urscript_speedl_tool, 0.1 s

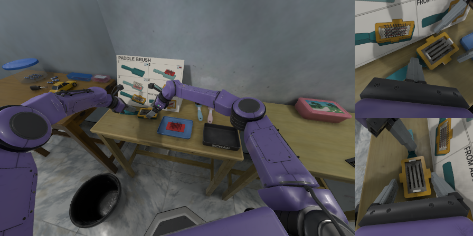R -156 470 520, -65 75 7, 11 0 99, 88. L -268 478 538, 48 76 44, 66 1 -75, 0. Base. Head -12 46. Camera 511, 0 72 70, 100 0 0

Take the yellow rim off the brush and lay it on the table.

speedl(in_tool([-0.007, 0.005, 0.004, 0.00, 0.00, 0.00]), a=5) # right
rq_move(16) # right
speedl(in_tool([-0.007, 0.000, 0.008, 0.00, 0.00, 0.00]), a=5) # left
rq_move(255) # left
set_base([0.000, 0.000, 0.00])
set_head([0.00, 0.00])
